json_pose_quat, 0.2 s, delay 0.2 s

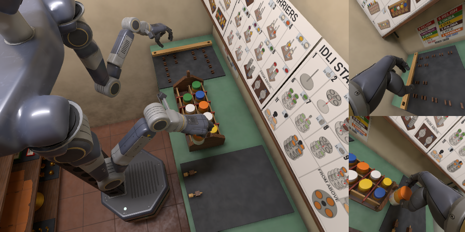R 436 -131 225, 14 1 -99, 99 1 14, 40, tips 15 20 124, 23 74 125, 7 76 125, -10 43 56, -22 42 51. L 424 457 191, 26 5 -96, -84 -47 -25, 45, tips 15 -17 124, 24 -77 125, 6 -77 125, -10 -41 66, -22 -39 59. Base. Camera 308 -485 944, 6 52 -85, 97 -22 -6
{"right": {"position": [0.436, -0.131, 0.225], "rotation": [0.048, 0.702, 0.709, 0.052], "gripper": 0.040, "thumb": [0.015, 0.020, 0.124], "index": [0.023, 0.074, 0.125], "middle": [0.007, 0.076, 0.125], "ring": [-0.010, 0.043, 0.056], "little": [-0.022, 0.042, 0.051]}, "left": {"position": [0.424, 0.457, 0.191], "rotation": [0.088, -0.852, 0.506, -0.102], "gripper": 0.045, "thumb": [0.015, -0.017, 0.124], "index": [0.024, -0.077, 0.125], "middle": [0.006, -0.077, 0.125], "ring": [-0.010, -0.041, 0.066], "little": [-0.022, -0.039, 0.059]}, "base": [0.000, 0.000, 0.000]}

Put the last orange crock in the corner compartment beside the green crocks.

{"right": {"position": [0.430, -0.038, 0.227], "rotation": [0.047, 0.704, 0.706, 0.051], "gripper": 0.025, "thumb": [0.015, 0.034, 0.121], "index": [0.023, 0.068, 0.124], "middle": [0.006, 0.069, 0.124]}, "left": {"position": [0.425, 0.457, 0.191], "ring": [-0.010, -0.041, 0.067], "little": [-0.022, -0.039, 0.060]}}
